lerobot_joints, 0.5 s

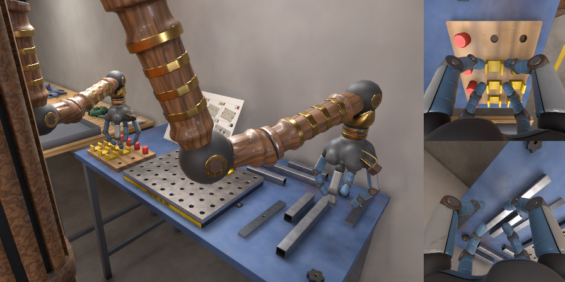R joints 36 14 -11 94 3 -107 -114, 574 -487 1005, 0 0 -100, 0 100 0, 59, tips 0 -40 179, 39 0 179, 0 40 179, -40 0 179. L joints 6 -5 20 105 2 -101 19, 455 437 933, 0 0 -100, -71 -71 0, 61, tips 0 40 179, 40 0 179, 0 -40 179, -41 0 179. Torso joints 652. Base. Camera -163 -663 1454, 69 61 -39, 67 -74 1
{"right_j1.pos": 35.7, "right_j2.pos": 13.6, "right_j3.pos": -10.9, "right_j4.pos": 94.2, "right_j5.pos": 2.7, "right_j6.pos": -107.5, "right_j7.pos": -114.2, "right_grip.pos": 30, "right_thumb_x.pos": 0.0, "right_thumb_y.pos": -39.5, "right_thumb_z.pos": 178.7, "right_index_x.pos": 39.5, "right_index_y.pos": 0.0, "right_index_z.pos": 179.0, "right_middle_x.pos": 0.1, "right_middle_y.pos": 39.5, "right_middle_z.pos": 178.9, "right_ring_x.pos": -39.5, "right_ring_y.pos": 0.0, "right_ring_z.pos": 178.9, "left_j1.pos": 6.3, "left_j2.pos": -4.6, "left_j3.pos": 20.0, "left_j4.pos": 104.9, "left_j5.pos": 1.6, "left_j6.pos": -100.6, "left_j7.pos": 18.9, "left_grip.pos": 31, "left_thumb_x.pos": 0.0, "left_thumb_y.pos": 40.5, "left_thumb_z.pos": 179.3, "left_index_x.pos": 39.7, "left_index_y.pos": 0.4, "left_index_z.pos": 178.9, "left_middle_x.pos": -0.2, "left_middle_y.pos": -40.3, "left_middle_z.pos": 178.9, "left_ring_x.pos": -40.7, "left_ring_y.pos": -0.2, "left_ring_z.pos": 178.9, "t1.pos": 652.4, "forward.pos": 0.0, "left.pos": 0.0, "turn_left.pos": 0.0}

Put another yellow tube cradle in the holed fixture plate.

{"right_j1.pos": 35.7, "right_j2.pos": 13.6, "right_j3.pos": -10.9, "right_j4.pos": 94.2, "right_j5.pos": 2.7, "right_j6.pos": -107.5, "right_j7.pos": -114.2, "right_grip.pos": 31, "right_thumb_x.pos": 0.0, "right_thumb_y.pos": -39.6, "right_thumb_z.pos": 178.7, "right_index_x.pos": 39.7, "right_index_y.pos": 0.0, "right_index_z.pos": 179.2, "right_middle_x.pos": 0.1, "right_middle_y.pos": 40.0, "right_middle_z.pos": 179.2, "right_ring_x.pos": -40.0, "right_ring_y.pos": 0.0, "right_ring_z.pos": 179.2, "left_j1.pos": 6.3, "left_j2.pos": -4.6, "left_j3.pos": 19.9, "left_j4.pos": 103.0, "left_j5.pos": 1.6, "left_j6.pos": -98.7, "left_j7.pos": 18.5, "left_grip.pos": 31, "left_thumb_x.pos": 0.0, "left_thumb_y.pos": 40.5, "left_thumb_z.pos": 179.3, "left_index_x.pos": 40.0, "left_index_y.pos": 0.5, "left_index_z.pos": 178.5, "left_middle_x.pos": -0.2, "left_middle_y.pos": -40.4, "left_middle_z.pos": 178.8, "left_ring_x.pos": -40.6, "left_ring_y.pos": -0.3, "left_ring_z.pos": 179.2, "t1.pos": 652.4, "forward.pos": 0.1, "left.pos": -0.2, "turn_left.pos": 0.0}
